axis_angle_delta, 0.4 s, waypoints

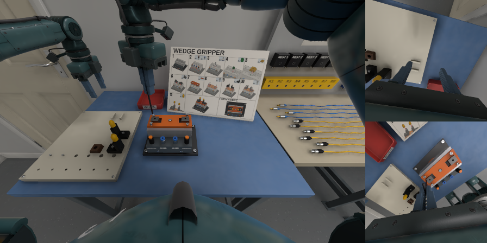R 443 101 1067, -3 2 -100, -50 -87 0, 4. L 582 359 989, 1 0 -100, 100 0 1, 69. Base. Head 0 43. Camera 112 0 1245, 73 0 -68, 0 -100 0

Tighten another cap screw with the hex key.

right position: -1.2 0.7 0.5; rotation: 0.00 0.00 1.00 50.9; gripper: 0.0
left position: 0.0 0.0 0.0; rotation: -0.96 -0.03 0.27 0.1
base: 0.0 0.0 0.0
